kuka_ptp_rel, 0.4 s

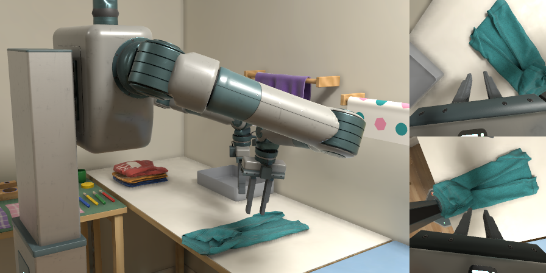R joints 69 31 -94 109 73 -75 17, 500 -69 119, -6 15 -99, 88 -45 -12, 34. L joints 70 29 -92 95 68 -81 33, 609 140 113, 5 4 -100, -57 -82 -6, 35. Torso joints 819. Base. Camera -386 -1113 631, 54 82 -20, 83 -55 1

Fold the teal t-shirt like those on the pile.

R: PTP_REL {A1 1.70, A2 -1.79, A3 -0.73, A4 -7.33, A5 0.78, A6 2.33, A7 -12.19}
L: PTP_REL {A1 0.33, A2 -1.50, A3 0.79, A4 -6.47, A5 6.18, A6 4.97, A7 -20.65}
